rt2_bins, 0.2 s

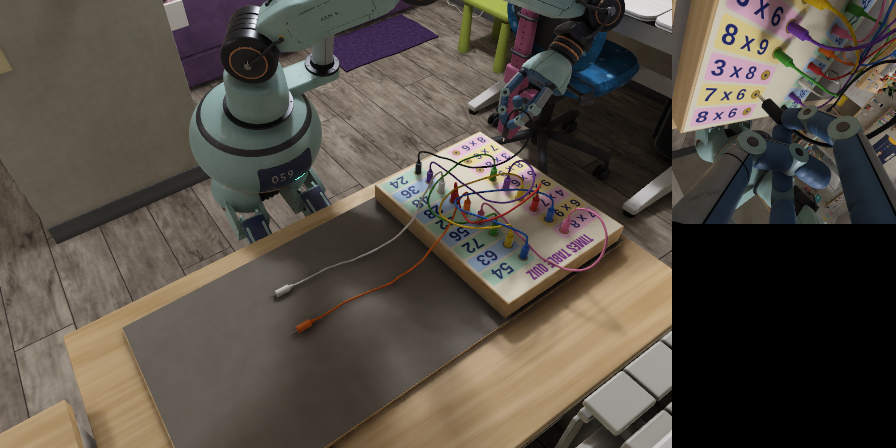R 385 343 144, 1 -75 -66, 0 -66 75, 14, tips 0 29 102, 8 2 144, -8 2 144. Base. Camera 948 -387 780, -61 34 -72, 54 84 -7

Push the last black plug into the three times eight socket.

0 129 110 110 128 128 127 255 128 128 128 128 128 128 128 128 128 128 128 128
